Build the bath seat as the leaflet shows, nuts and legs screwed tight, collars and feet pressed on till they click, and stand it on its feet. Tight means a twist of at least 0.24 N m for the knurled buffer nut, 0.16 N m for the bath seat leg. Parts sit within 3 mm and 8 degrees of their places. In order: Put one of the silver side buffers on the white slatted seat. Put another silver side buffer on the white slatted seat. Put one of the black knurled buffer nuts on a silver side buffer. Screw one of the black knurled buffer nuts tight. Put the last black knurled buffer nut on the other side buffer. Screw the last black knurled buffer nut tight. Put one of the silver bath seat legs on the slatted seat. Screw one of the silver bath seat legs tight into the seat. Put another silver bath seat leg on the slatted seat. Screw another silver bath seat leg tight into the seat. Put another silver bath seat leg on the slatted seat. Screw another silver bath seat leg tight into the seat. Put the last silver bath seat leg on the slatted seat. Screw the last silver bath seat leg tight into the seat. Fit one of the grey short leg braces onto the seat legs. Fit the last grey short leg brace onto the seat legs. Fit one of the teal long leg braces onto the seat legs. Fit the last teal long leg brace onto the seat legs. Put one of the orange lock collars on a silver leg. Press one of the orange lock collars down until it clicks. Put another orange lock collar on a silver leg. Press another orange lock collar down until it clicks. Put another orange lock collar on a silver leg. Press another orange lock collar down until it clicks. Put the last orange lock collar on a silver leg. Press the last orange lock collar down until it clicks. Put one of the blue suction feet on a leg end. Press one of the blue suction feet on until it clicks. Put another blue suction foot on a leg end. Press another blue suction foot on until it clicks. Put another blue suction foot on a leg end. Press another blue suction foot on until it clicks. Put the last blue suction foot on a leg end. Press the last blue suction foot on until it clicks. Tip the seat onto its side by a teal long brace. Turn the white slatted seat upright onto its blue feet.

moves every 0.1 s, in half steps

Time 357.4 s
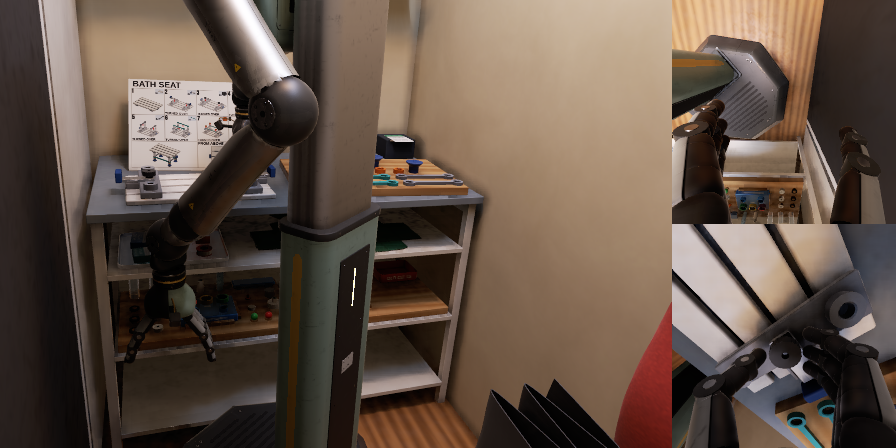C521 R438610648500600500519500598043t500469645i523530647m500530647r477530647e499500666 L428658481499600498404498471126t500576645i523426647m500426647r477426647e481534450

Rt500503501i500496500m500496500r500496500
Rt500508500i500492500m500492500r500492500
Rt500511500i500490500m500489500r500489500
Rt500512500i500488500m500488500r500488500
Rt500502499i500500499m500499499r500499499
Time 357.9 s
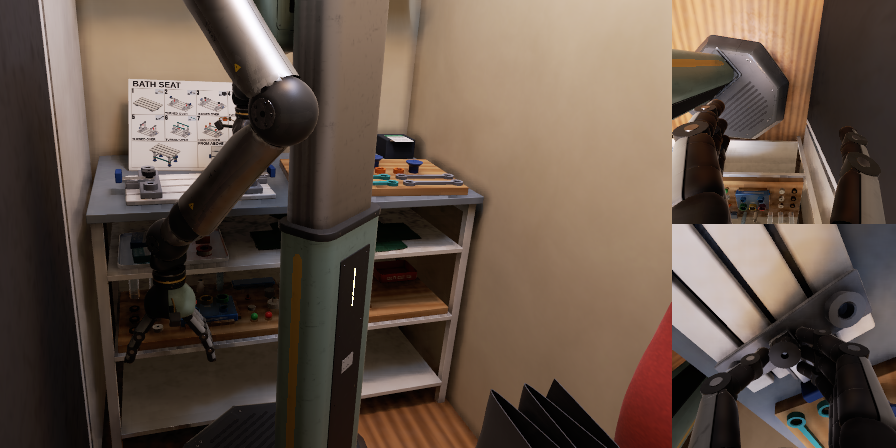C521 R438610648500600500519500598031t500476645i523521647m500525648r477520647e499500666 L428658481499600498404498471126t500576645i523426647m500426647r477426647e481534450

Rt500510495i500498498m500493497r500497498
Rt500520490i500494497m500487495r500494496
R500498498500508500500t500525488i500490497m500483495r500490496
R500496498500548500500
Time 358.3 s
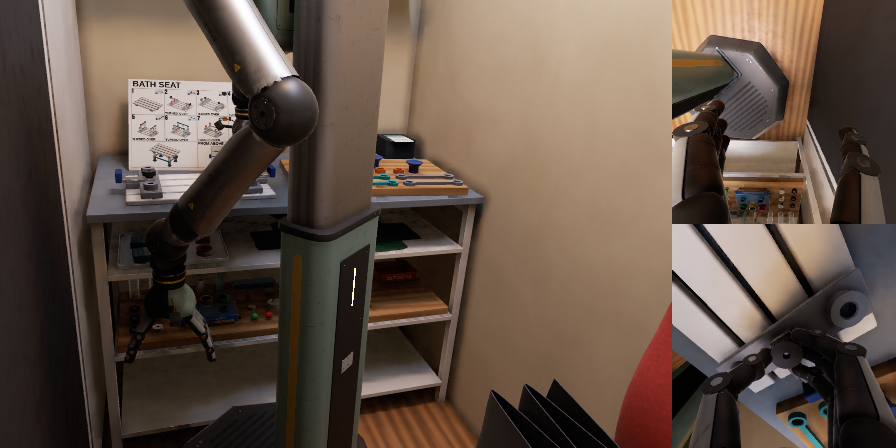C521 R438610647500600500521500598029t500480643i523515644m500526647r477514644e499500666 L427658481499600498404498471126t500576645i523426647m500426647r477426647e481534450

R500496500500590500500t500523490i500492498m500478494r500493499
R500496500500610502500t500523490m500476493r500495499
R500496500502614502500
R500496500502616500500m500475492
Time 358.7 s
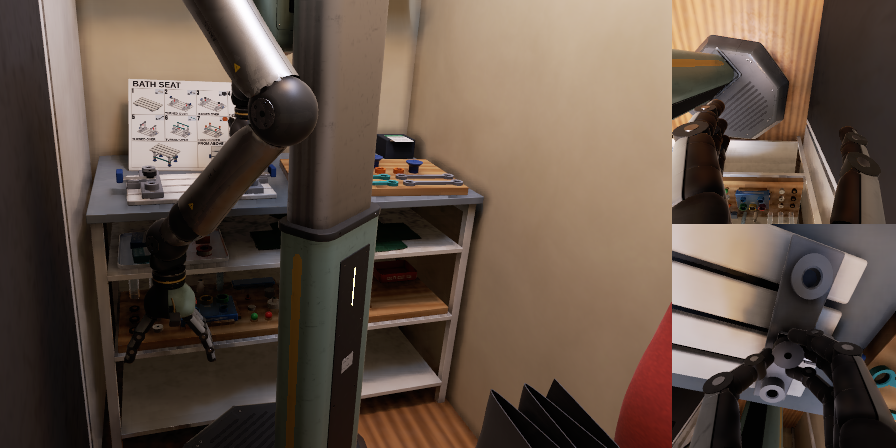C521 R437610648500600500582500557028t500481643i523514644m500527647r477507642e500503665 L427658481499600498404498471126t500576645i523426647m500426647r477426647e481534450

R500496498500616502500i500493497e502504498
R500496498500614502500
R500496500500616502500
R502496500500616502500
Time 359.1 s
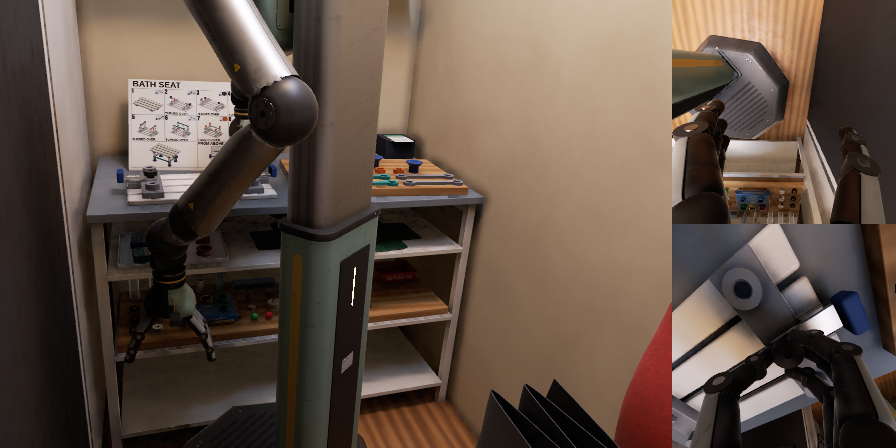C521 R437610648501600500596499474028t500481643i523514644m500527647r477506642e500504664 L427658481499600498404498471126t500576645i523426647m500426647r477426647e481534450

R502496500502614502500
R502496500502614502500
R502498500502616502500
R502496500502614502500
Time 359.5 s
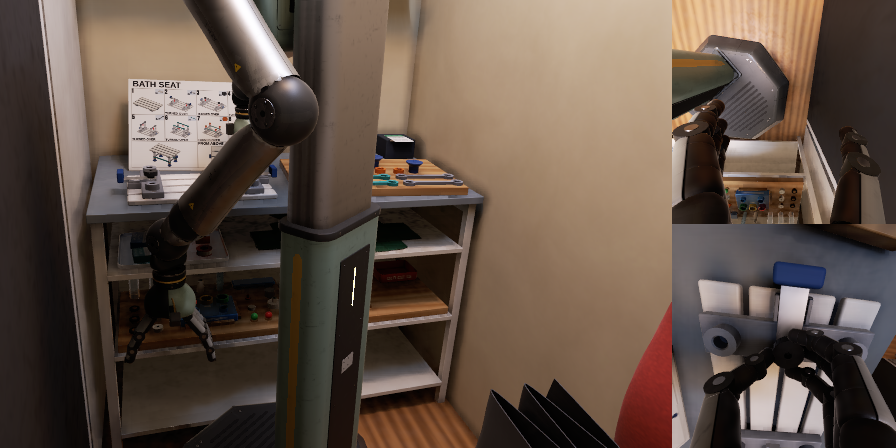C521 R438610649500600500542500409028t500481644i523513644m500527647r477506642e502506663 L428658481499600498404498471126t500576645i523426647m500426647r477426647e481534450

R504496497502616502500
R504498497502616502500
R503496495502614500500e506504497
R503496493502612500500
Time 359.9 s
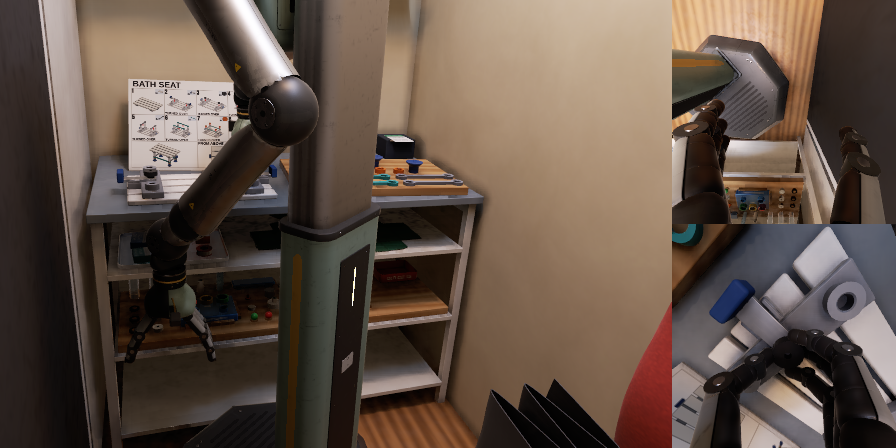C521 R439610649500600500457500410028t500481644i523513644m500527647r477506642e504508662 L428658481499600498404498471126t500576645i523426647m500426647r477426647e481534450

R503498493502612500500
R503498493502614500500
R503498493502616500500
R501498492502614500500
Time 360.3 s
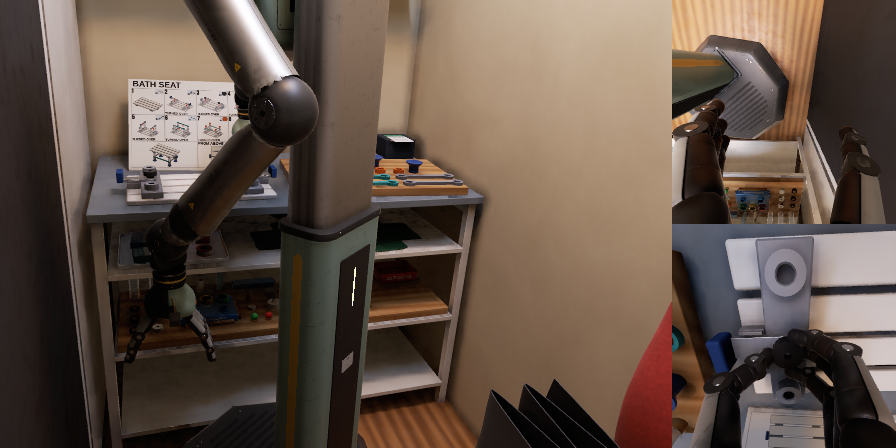C521 R439610648500600499404500473028t500481644i523513644m500527647r477506642e506510661 L428658481499600498404498471126t500576645i523426647m500426647r477426647e481534450

R499498492502616500500
R497496492502614500500e499508496
R497498492502614500500
R495498493500614500500
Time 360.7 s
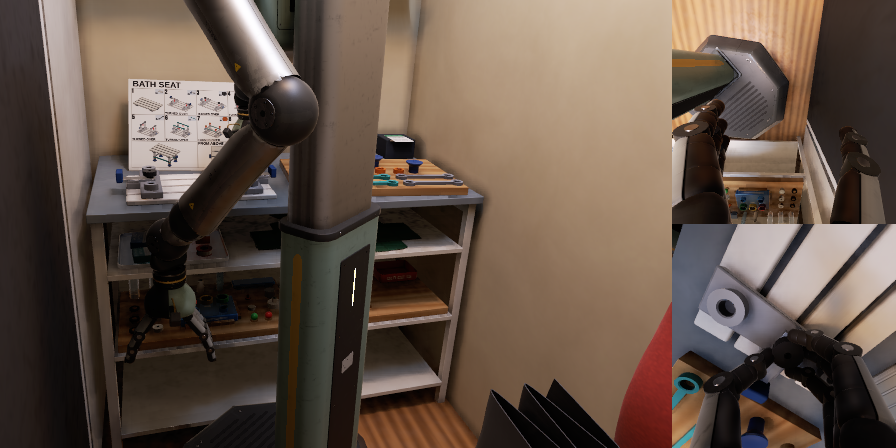C521 R439610647500600500418500557028t500481644i523513644m500527647r477506642e507512659 L428658481499600498404498471126t500576645i523426647m500426647r477426647e481534450

R495498495500606500500
R497498496502570500500
R497496496500536500500
hold
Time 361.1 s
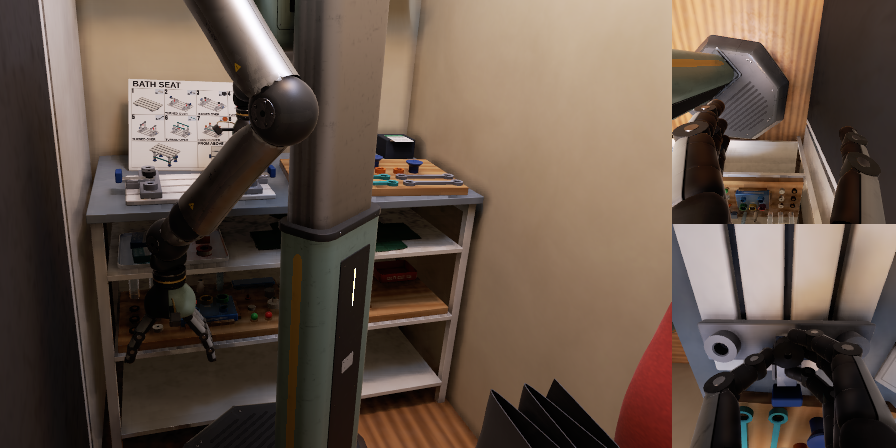C521 R438610647500600500459500591028t500481644i523513644m500527647r477506642e507515658 L428658481499600498404498471126t500576645i523426647m500426647r477426647e481534450

R500498498
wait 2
Rt500512496i500496499m500486497
Rt500499500i500499500m500499500
Ri500501500m500501500r500501500
hold
Rt500500499i500501500m500501500r500502501
Ri500502500m500501500
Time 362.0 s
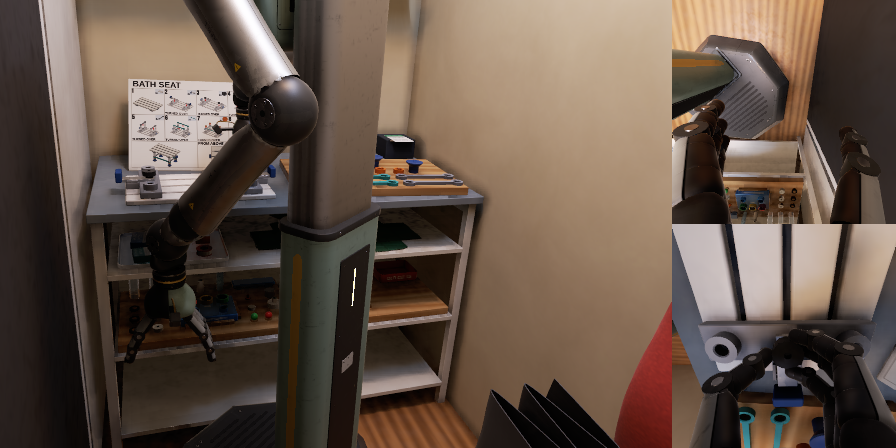C521 R438610647500600500460500592033t500479644i523515644m500529647r477507642e507515658 L428658481499600498404498471126t500576645i523426647m500426647r477426647e481534450

Rt500495500i500506500m500504500r500506501
Rt500490500i500515501m500508499r500517502
Rt500488501i500515502r500519503
Rt500492501i500511502m500503499r500517503
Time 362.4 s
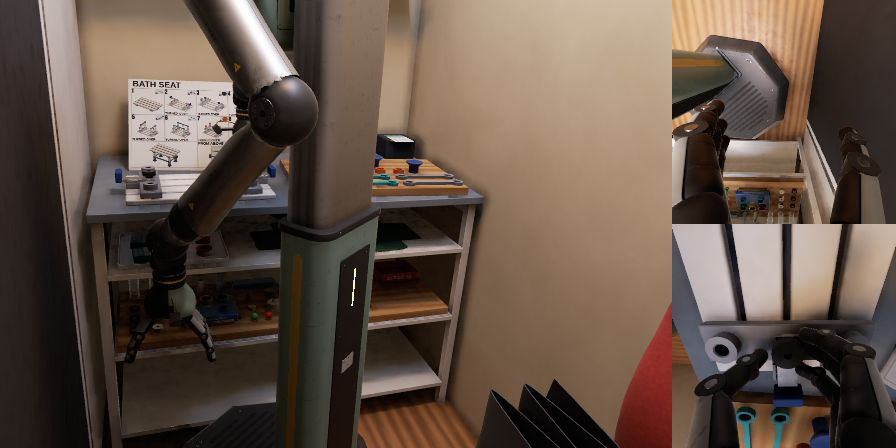C521 R438610647500600500460500592048t500470644i523527645m500536647r477522645e507515658 L428658481499600498404498471126t500576645i523426647m500426647r477426647e481534450

Rm500499500
Rm500497500r500505501
R502498498500478500500m500497500r500503501
R504498499500436500500m500497500
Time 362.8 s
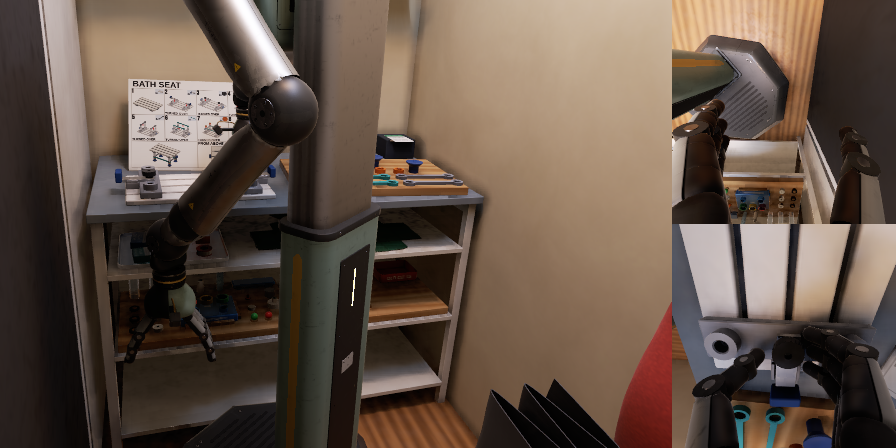C521 R438610647500600499448500586048t500468645i523530646m500534646r477530646e507514658 L428658481499600498404498471126t500576645i523426647m500426647r477426647e481534450

R504498501500408500500m500497500
R502498502500400500500m500497500
R500496502500398500500
R502498502500400498500
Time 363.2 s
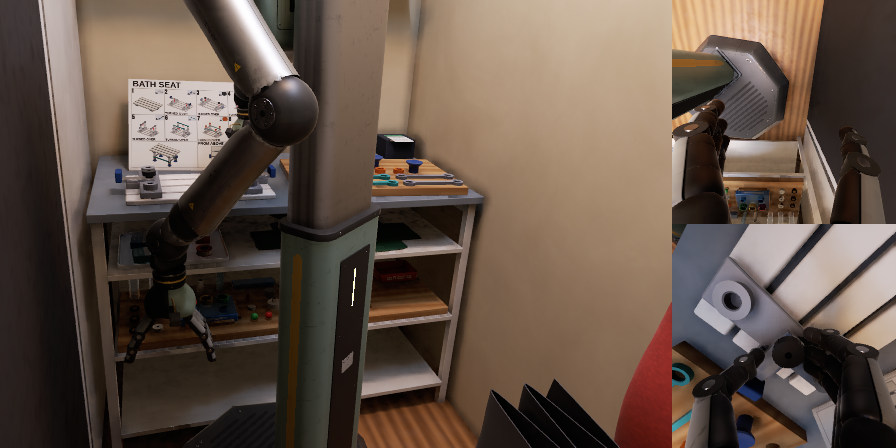C521 R439610648500600500403500526045t500468645i523530646m500531647r477530647e506512660 L428658481499600498404498471126t500576645i523426647m500426647r477426647e481534450

R500498502500396498500
R498498502500398500500e493484509
R498498502500398500500
R500498502500400500500
